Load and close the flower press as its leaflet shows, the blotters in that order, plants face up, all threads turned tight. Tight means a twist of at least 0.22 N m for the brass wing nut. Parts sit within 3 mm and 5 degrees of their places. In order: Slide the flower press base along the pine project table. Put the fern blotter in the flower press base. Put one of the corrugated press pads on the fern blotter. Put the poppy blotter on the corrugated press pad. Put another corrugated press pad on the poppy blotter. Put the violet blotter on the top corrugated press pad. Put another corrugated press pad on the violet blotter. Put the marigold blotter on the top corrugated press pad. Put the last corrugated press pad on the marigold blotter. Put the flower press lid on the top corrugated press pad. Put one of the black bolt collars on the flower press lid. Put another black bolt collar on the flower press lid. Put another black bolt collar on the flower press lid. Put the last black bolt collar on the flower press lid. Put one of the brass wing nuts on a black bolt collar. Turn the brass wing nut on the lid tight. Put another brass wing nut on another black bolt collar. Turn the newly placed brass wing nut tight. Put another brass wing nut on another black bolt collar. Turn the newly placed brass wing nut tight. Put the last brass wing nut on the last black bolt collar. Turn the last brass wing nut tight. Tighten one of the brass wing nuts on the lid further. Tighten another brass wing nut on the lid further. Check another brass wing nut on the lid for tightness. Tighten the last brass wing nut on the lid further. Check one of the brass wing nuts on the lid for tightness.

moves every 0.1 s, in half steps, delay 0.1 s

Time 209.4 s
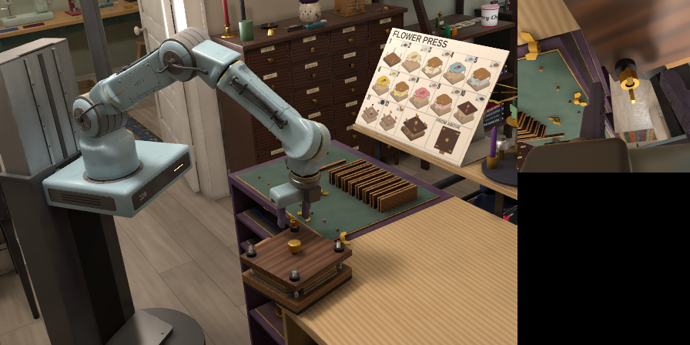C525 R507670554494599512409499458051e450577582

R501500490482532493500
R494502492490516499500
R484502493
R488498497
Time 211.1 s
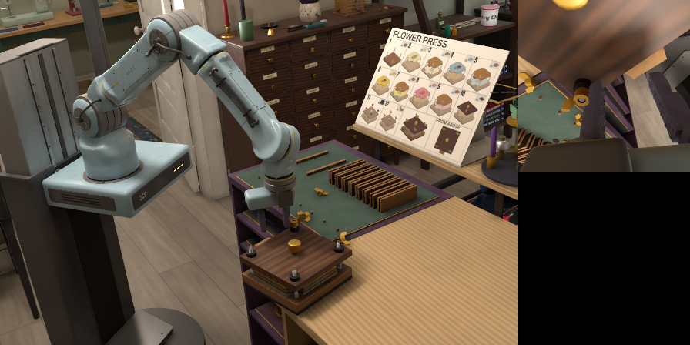C525 R495670548500600500402500478041e444566585

R514500537
R529500522
R539502510
R540502500
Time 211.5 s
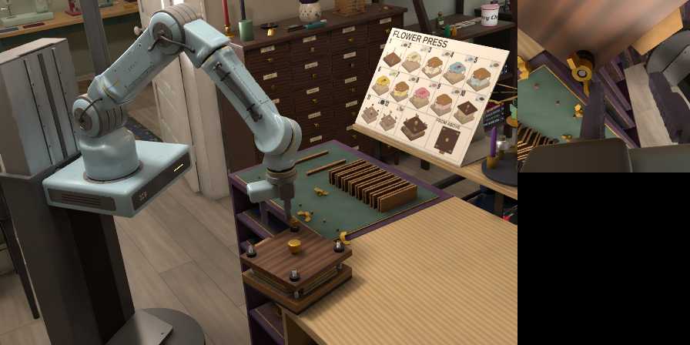C525 R497670555500600500402500479041e446565589

R535502482
R524500467
R512500457
R500500454
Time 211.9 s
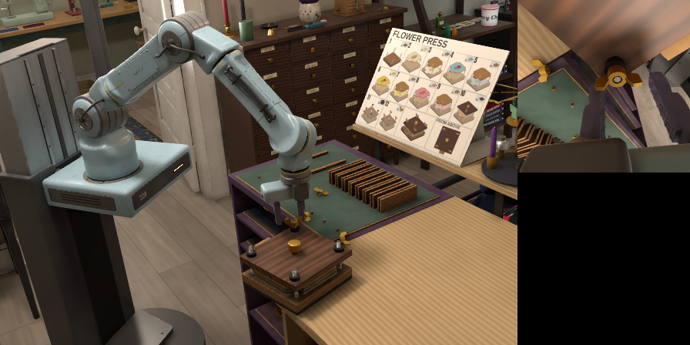C525 R505671553500600500402500478041e450570588

R484500461
R471500476
R463500490
R460500500
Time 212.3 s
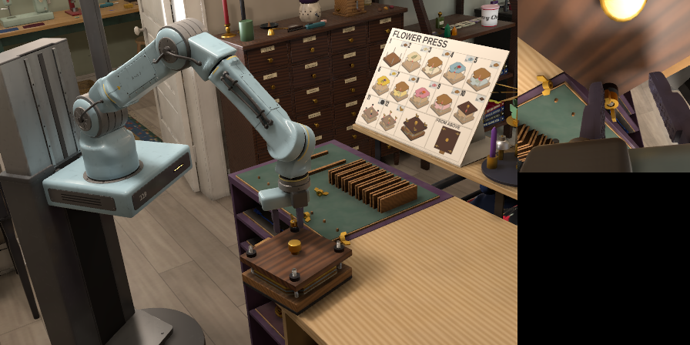C525 R502671545500600500402500478041e448572584

R465500518
R474500533
R488500543
R498500546
